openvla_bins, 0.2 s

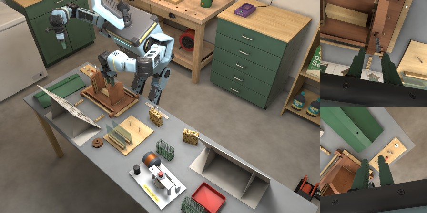R -705 -444 2027, 2 70 72, -26 -69 68, 19. L -336 -160 1870, 2 70 71, 76 45 -47, 32. Base. Camera 1440, -3 -70 -72

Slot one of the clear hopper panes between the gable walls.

128 128 128 128 128 128 43 133 135 109 127 113 112 65 128 128 128
